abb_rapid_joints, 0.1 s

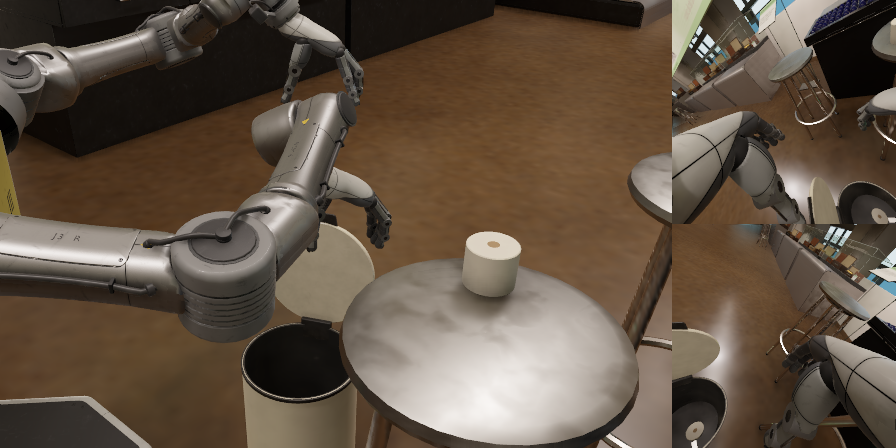R joints 81 30 -62 89 -124 78 -117, 631 82 729, -5 7 -100, 97 24 -3, 92, tips 10 -3 133, 24 105 135, 6 105 135, -12 105 131. L joints 62 70 -32 125 69 -96 61, 609 286 898, 0 0 -100, -100 0 0, 104, tips 9 10 133, 25 -112 135, 6 -113 135, -11 -113 131. Torso joints 440. Camera 527 -874 1296, 8 87 -49, 100 -9 1
T_ROB_R: MoveAbsJ [80.6,29.7,-61.7,89.4,-123.9,77.8,-117.5], vmax, fine, tool0;
T_ROB_R: g_MoveTo 91.6;
T_ROB_R: Set_thumb [9.9,-3.0,133.5];
T_ROB_R: Set_index [24.5,104.8,135.2];
T_ROB_R: Set_middle [6.5,104.8,135.4];
T_ROB_R: Set_ring [-11.6,105.0,131.4];
T_ROB_L: MoveAbsJ [62.3,69.8,-32.0,125.3,69.2,-96.3,61.3], vmax, fine, tool0;
T_ROB_L: g_MoveTo 103.7;
T_ROB_L: Set_thumb [8.8,10.0,133.1];
T_ROB_L: Set_index [24.9,-112.4,134.9];
T_ROB_L: Set_middle [6.5,-112.6,135.3];
T_ROB_L: Set_ring [-11.3,-113.3,131.3];
Set_torso [440.2];

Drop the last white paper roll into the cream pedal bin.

T_ROB_R: MoveAbsJ [83.3,33.7,-59.2,87.8,-119.3,79.3,-122.2], vmax, fine, tool0;
T_ROB_R: g_MoveTo 92.0;
T_ROB_R: Set_thumb [9.8,-2.2,133.5];
T_ROB_R: Set_index [24.6,105.5,135.3];
T_ROB_R: Set_middle [6.5,104.7,135.4];
T_ROB_R: Set_ring [-11.5,104.8,131.4];
T_ROB_L: MoveAbsJ [63.0,69.9,-32.0,124.9,69.6,-96.6,61.2], vmax, fine, tool0;
Set_torso [435.4];
